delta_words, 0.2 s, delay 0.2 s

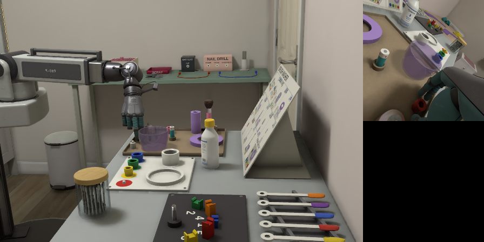R -167 437 1383, 0 100 0, 8 0 -100, 35, tips 14 23 122, 23 72 123, 6 72 123, -9 31 78, -18 32 70. Base. Camera 466, -1 28 96, 100 4 0

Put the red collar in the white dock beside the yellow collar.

R right 1 down 1 away 1 close 9t501505500i500493500m500494500r500500499l500500500 B500500500
